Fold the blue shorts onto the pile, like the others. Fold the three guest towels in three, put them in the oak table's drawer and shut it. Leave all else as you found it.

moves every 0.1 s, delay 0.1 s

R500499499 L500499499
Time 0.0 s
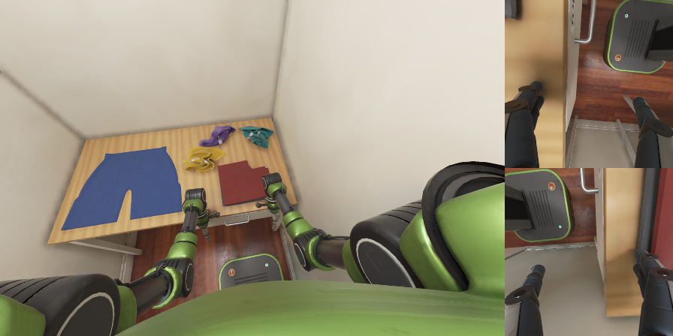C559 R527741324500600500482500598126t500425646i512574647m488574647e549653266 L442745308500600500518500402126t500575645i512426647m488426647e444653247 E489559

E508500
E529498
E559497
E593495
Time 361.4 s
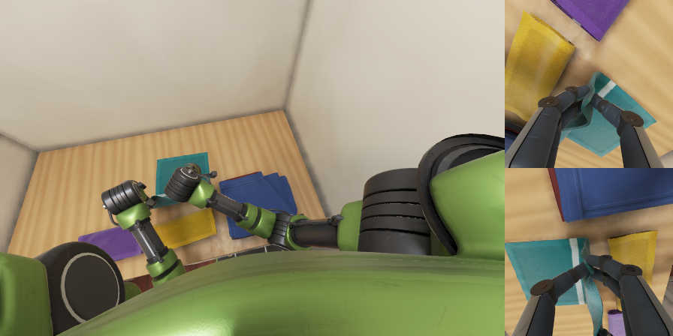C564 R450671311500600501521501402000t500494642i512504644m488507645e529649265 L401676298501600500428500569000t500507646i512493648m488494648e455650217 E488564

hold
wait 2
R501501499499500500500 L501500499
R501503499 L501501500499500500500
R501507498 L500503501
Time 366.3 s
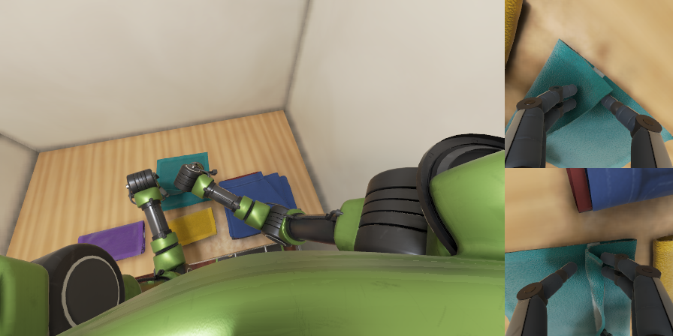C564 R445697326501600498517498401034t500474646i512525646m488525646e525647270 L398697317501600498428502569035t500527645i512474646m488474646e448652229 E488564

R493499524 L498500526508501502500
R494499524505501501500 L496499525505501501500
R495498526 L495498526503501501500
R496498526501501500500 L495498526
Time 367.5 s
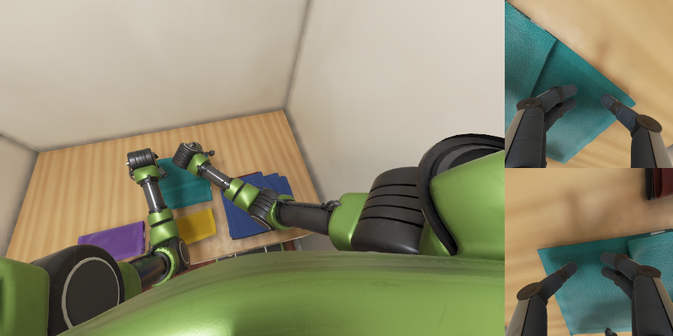C564 R440694351500600502511502401034t500474646i512525646m488525646e514639283 L392694342500600502431498572035t500527645i512474646m488474646e438651249 E488564

R500496526498503500500 L493495524497501500500
R500498526 L493497525499502500500
R499500526500502500500 L494499525
R498501525500502500500 L494501524500502500500
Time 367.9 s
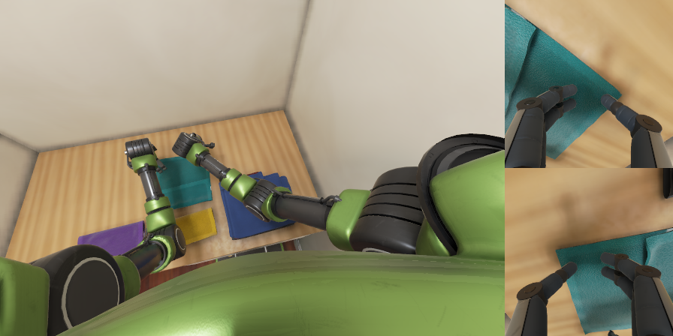C564 R440693359500600500508500400034t500474646i512525646m488525646e510635289 L390693350501600500432501573035t500527645i512474646m488474646e435648258 E488564

R498502522500502500500 L495502522500502500500
R499502519500502500500 L496502518500502500500
R500501514 L497502513
R500501509 L498501509
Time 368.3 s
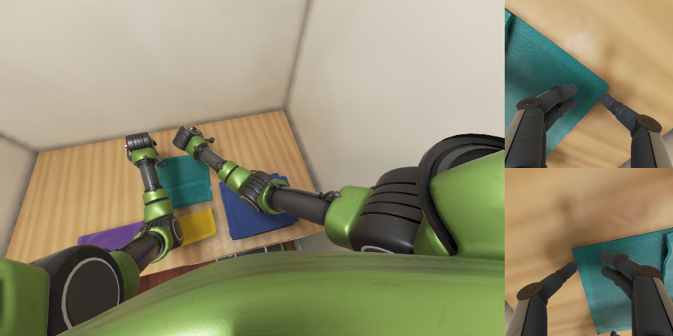C564 R439694366500600500506500400034t500474646i512525646m488525646e507631293 L388694356501600500434501575035t500527645i512474646m488474646e433646264 E488564

hold
hold
hold
hold
hold
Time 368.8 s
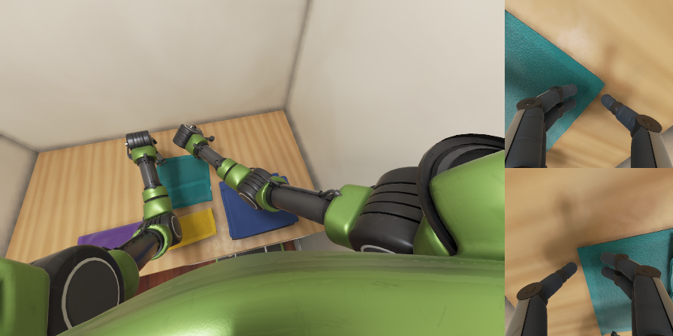C564 R439695367500600500506500400034t500474646i512525646m488525646e507630294 L388695358501600500434501575035t500527645i512474646m488474646e432646265 E488564

hold
R502501500500501500500 L501500500
R502503500 L501502500500501500500
R501507500 L501506500
R501510500500502500500 L501510500500502500500
R501513500 L501513501500502500500
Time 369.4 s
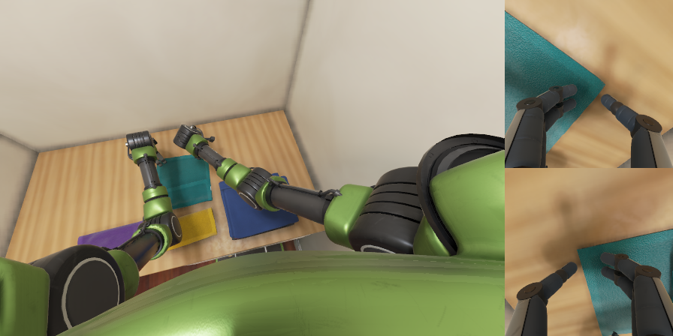C564 R439697368500600500505500400034t500474646i512525646m488525646e506629295 L388696358501600500435501576035t500527645i512474646m488474646e432646265 E488564

R501513500500502500500 L501514501500503500500
R501511500500502500500 L501511501
R501508500 L501508500
hold
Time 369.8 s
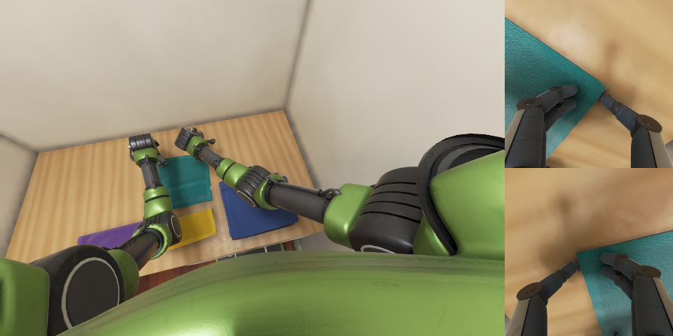C564 R439700368500600500503500400034t500474646i512525646m488525646e505628295 L388700358501600499436501577035t500527645i512474646m488474646e432646265 E488564

R501502499
Lm500501500
Ri500500501
Li500500501
Rm500500501
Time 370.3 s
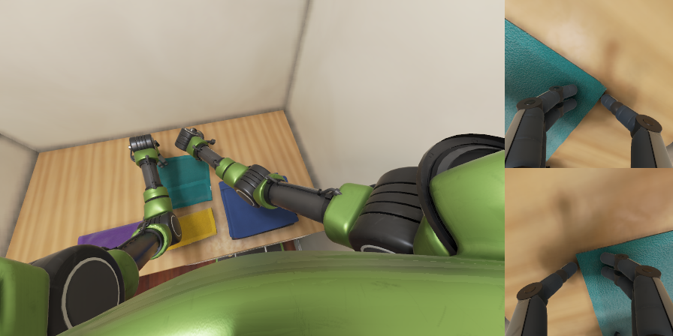C564 R439701368500600500502500400034t500474646i512525647m488525646e504628296 L387701359501600500437501577034t500527645i512475647m488475646e432645266 E488564

Rt500505500i500496501m500497501 Lt500496500i500503500m500504500
Ri500495500m500496500 Lt500495500i500505500
Rt500506500i500495500m500495500 Lt500495500i500505500m500504500
Rt500506500i500494500m500494500 Lt500495500i500505500m500504500
Rt500506500i500495500m500495500 Lt500495500i500505500m500504500
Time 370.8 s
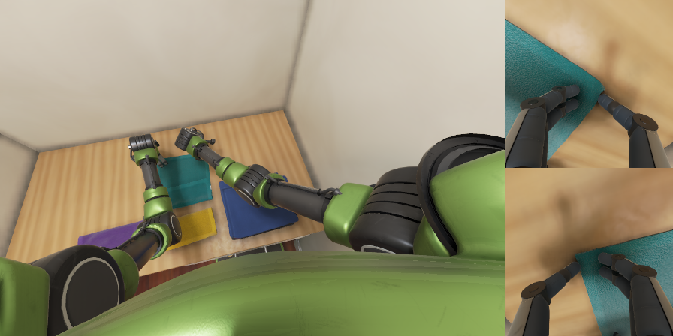C564 R439701368500600500502500400025t500480646i512521647m488522647e504628297 L387701359501600499437501577026t500522645i512478647m488478646e432645266 E488564

Rt500506500i500495500m500495500 Lt500495500i500505500m500504500
Rt500506500i500495500m500494500 Lt500495500i500505500m500504500
Rt500506500i500495500 Lt500495500i500505500m500504500
Rt500506500i500495500m500494500 Lt500495500i500505500m500504500
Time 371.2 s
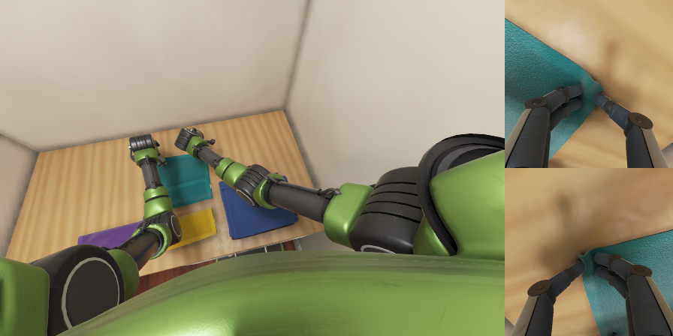C564 R439701368500600500502500400010t500488646i512515647m488516647e504628296 L387701359501600499437501577015t500515645i512483647m488482646e432645266 E488564

Rt500506500i500495500m500494500 Lt500495500i500505500m500505500
Rt500506500i500495500m500494500 Lt500495500i500506500
Rt500506500i500495500m500494500 Lt500495500i500506500m500505500
Rt500507499i500494500m500493499 Lt500495500i500506500m500505500
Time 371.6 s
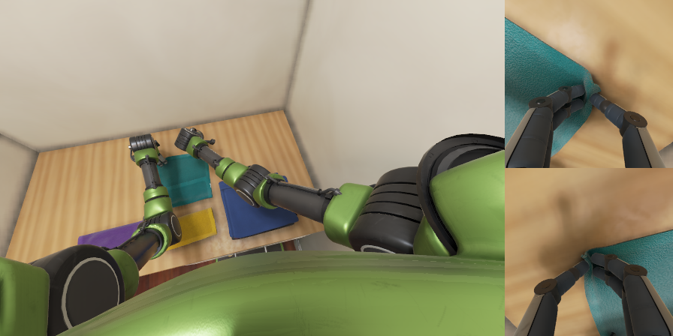C564 R438701368500600500502500400002t500492647i512512647m488512648e504628297 L387701359501600499436501577006t500509646i512486647m488486647e432645266 E488564

Rt500503499m500497499 Lt500495500i500504499m500505500
Rt500505498i500497499m500495498 Lt500494500i500502499m500506500
Rt500516492i500488495m500487495 Lt500493499m500507499
Rt500527484i500480490m500478490 Lt500496498i500504498m500504498
Rt500533478i500474487m500472486 L500502499t500485492i500514495m500513494
Ri500475487m500473486 Lt500475485i500522491m500522490
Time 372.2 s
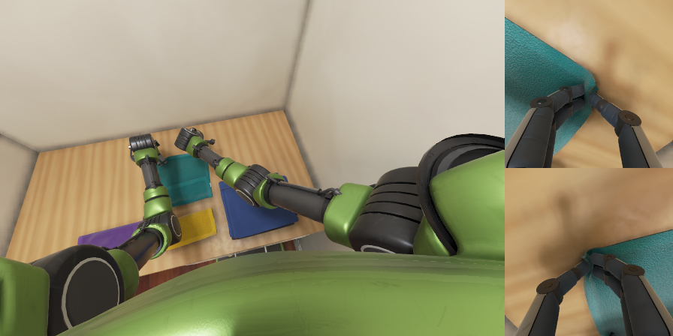C564 R438701368500600500502500400000t500495646i512510647m488511648e504628296 L387701359501600500437501577002t500506646i512487647m488487647e432645266 E488564

Lt500469479i500528487m500527487
hold
Rt500531479
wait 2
R503500499 L500499499
R503497499 L500496498
R502491497 L501491497
R502485495501499500500 L502484495501499501500
R502477492 L503477492
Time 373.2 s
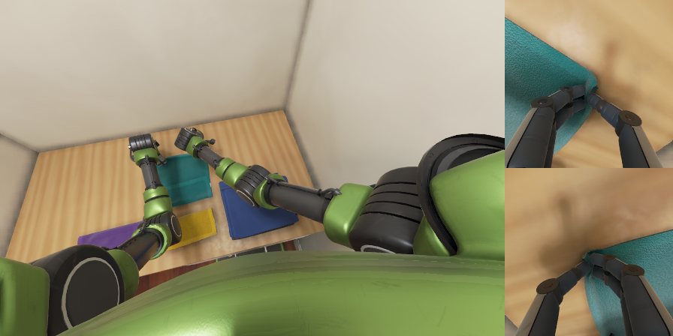C564 R439699368500600500502500400000t500495646i512510647m488511648e505629295 L388699358501600500436501577000t500505646i512488647m488488647e432646264 E488564

R503472488501498500500 L504472488501498501500
R503469485501498500500 L505469484
R504470481502497501500 L505470480502498501500
R505471479502497501500 L505471477
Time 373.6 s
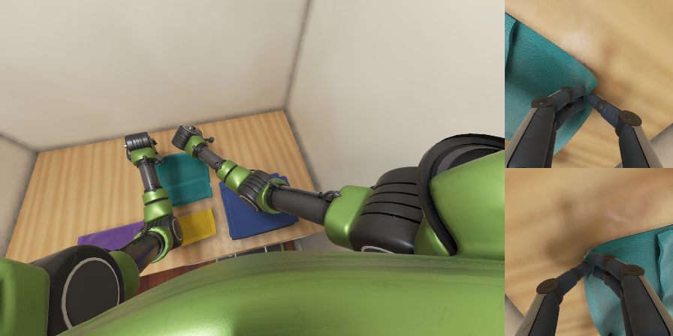C564 R439691364500600501504501400000t500495646i512510647m488511647e508633291 L389691355500600501435500576000t500505646i512488647m488488647e434647261 E488564

R507474476502497501500 L506474475502499501500
R507478475502498500500 L507478472502499500500
R507482472502498500500 L508482471502498500500
R508485470502498500500 L508484469502498500500
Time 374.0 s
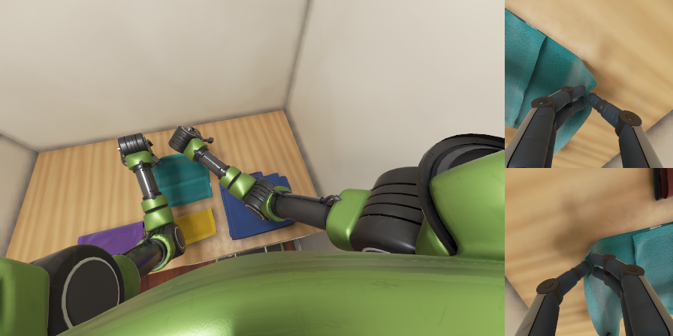C564 R441683357499600504507504400000t500495646i512510647m488511647e512637285 L390683347500600503434497575000t500505646i512488647m488488647e436649254 E488564

R508487468502498500500 L508486467502498501500
R508489467502498501500 L508489465502498501500
R509492466502498500500 L509492464502498501500
R509496466502498500500 L509496464502498500500
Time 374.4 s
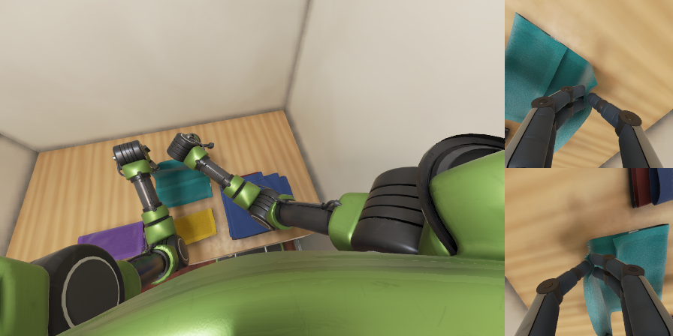C564 R442680349499600506509506401000t500495646i512510647m488511647e516641281 L392680338499600506433495574000t500505646i512488647m488488647e439651247 E488564

R509500466502497500500 L509500465502498500500
R508505467502497501500 L509504465502497500500
R509509467502497501500 L508507466502497501500
R508511468502498500500 L508510466
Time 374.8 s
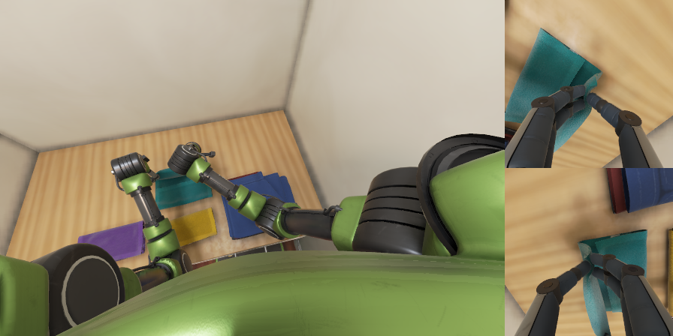C564 R445680337498600509512509401000t500495646i512510647m488511647e523645273 L395680326499600508431493572000t500505646i512488647m488488647e445652234 E488564

R508513469502498500500 L508513468502498501500
R507516470501498500500 L508516470501498500500
R507520472501497500500 L507520472
R507523474500497500500 L506523474500498500500
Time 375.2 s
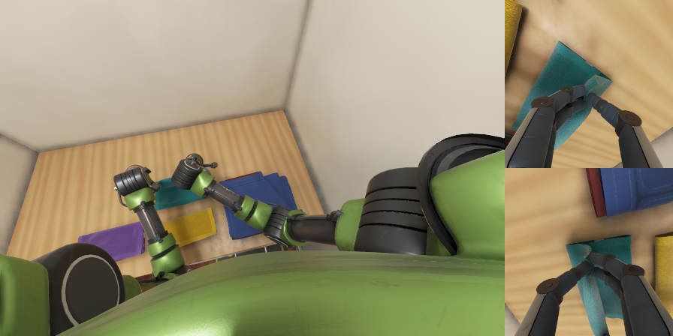C564 R447683329497599510514511402000t500495646i512510647m488511647e527648269 L397683318498599510429492570000t500505646i512488647m488488647e449652226 E488564

R506525477500497500500 L506525476
R505524480 L505523480
R504521484 L504520484
R503516488 L503515488
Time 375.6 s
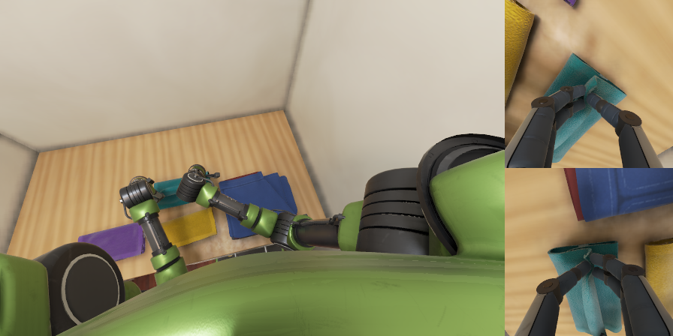C564 R448692321497599510517511402000t500495646i512510647m488511647e532650265 L398692310498599510428492569000t500505646i512488647m488488647e454650217 E488564

R502511492 L502511492
hold
hold
hold
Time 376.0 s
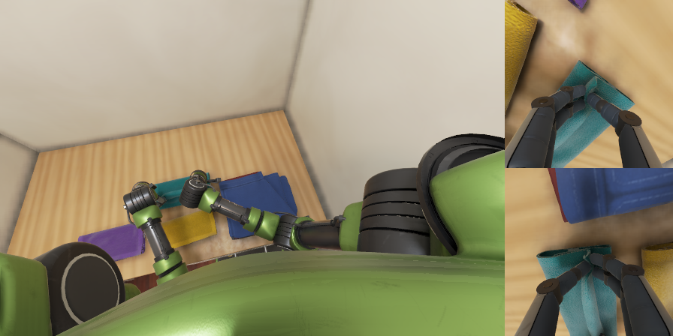C564 R449695319497599510517511402000t500495646i512510647m488511647e533650264 L399695307498599510428492569000t500505646i512488647m488488647e456650215 E488564

hold
Ri500476488m500474487 Lt500471480i500526487
R501499500499500499500t500519487i500486492m500484491 L501499499499500500500t500483488i500516492m500515492
R501500500497500499500t500495497i500504498m500502498 L501499500497500499500t500506498i500497498m500497498
R501500500495500499500t500478500i500517500m500516500 L501499500495500499500t500523500i500484499m500483500
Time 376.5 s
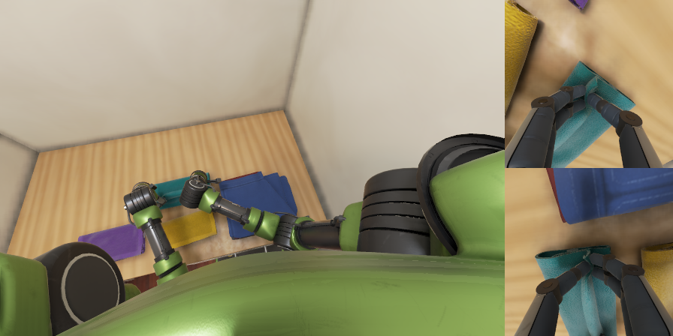C564 R449696319498600509518510402000t500494645i512510646m488511646e533650264 L399695307498600509428493569002t500507644i512488646m488488646e455650216 E488564

R501500500493500498500t500475501i500520501m500519501 L501500500493500498500t500526501i500481500m500480501
R501500501491500498500t500480501m500516501 L502501500491500498500t500521501
R501500501490500497500t500492500i500507500m500507500 L501501500490500497500t500509500i500493500m500493500
R502500501489500497500t500499500i500501500 L501500500489500497500t500502500i500498500
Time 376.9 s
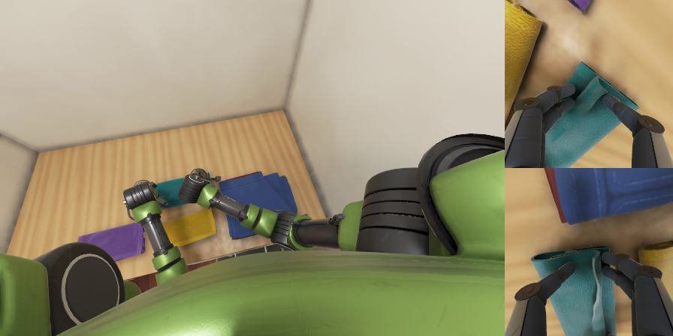C564 R449696319500600501518501402041t500470645i512529647m488528647e531649266 L399696307500600500428500569045t500532645i512470646m488470647e453651220 E488564

R502500500490500497500 L501499500490500497500
R501499500492500498500m500499500 L502499500491500498500t500499500
R501500500494500499500
R501500500496500499500 L502500499496500499500
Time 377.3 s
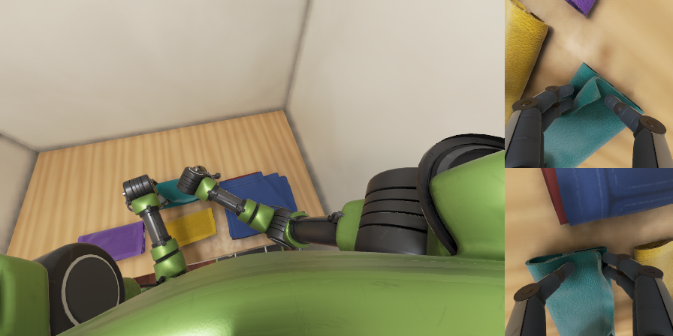C564 R449696319503600491517490402040t500471646i512528647m488528647e528648268 L399696307503599490428509569044t500531645i512470646m488470647e450652225 E488564

L501500499
R501499499
hold
hold
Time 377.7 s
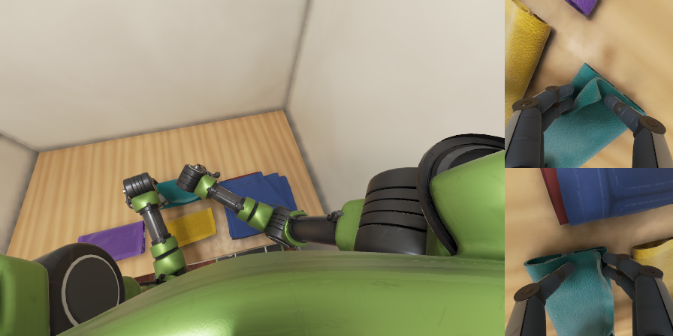C564 R449696319503599489517488402040t500471646i512528647m488528647e527648269 L399696307504599488428511569044t500531645i512470646m488470647e449652226 E488564

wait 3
R502500498499500500500 L502499498
R502500497 L502499497499500500500
R504500494498500500500 L504499494498500500500
R505500492497500499500 L505500491497500499500
R506500488496500499500 L507500487495500499500
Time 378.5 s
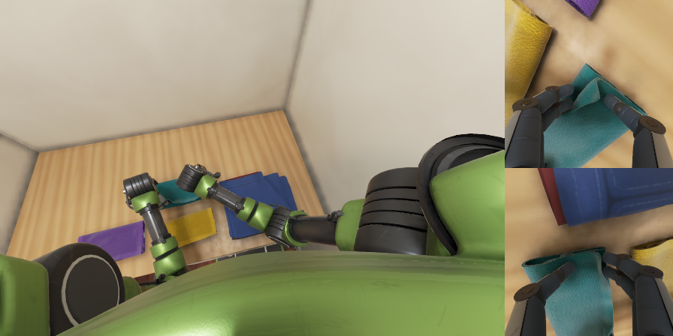C564 R450696318504599487517487402040t500471646i512528647m488528647e528648269 L400696306504599487428512568044t500531645i512470646m488470647e450652225 E488564

R507500485495500499500 L507500484495500498500
R507500482496500499500 L507499481496500499500
R507500481 L507499479
R506499481 L507499478
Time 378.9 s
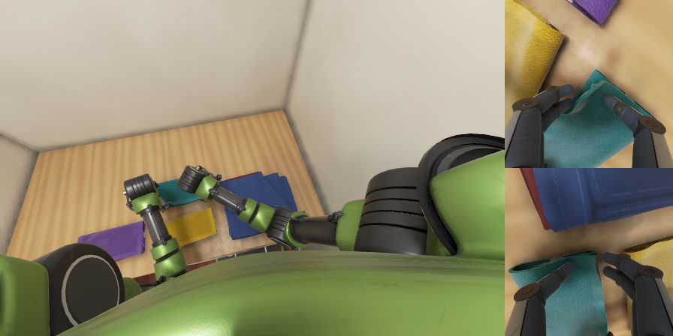C564 R452696313505598483517482403040t500471646i512528647m488528647e529648268 L401696301505598482428516568044t500531645i512470646m488470647e451651222 E488564

R506498482 L507498479
R505494484 L506494481
R505489486 L505489484500499500500
R504485488501500500500 L504484488501498501500
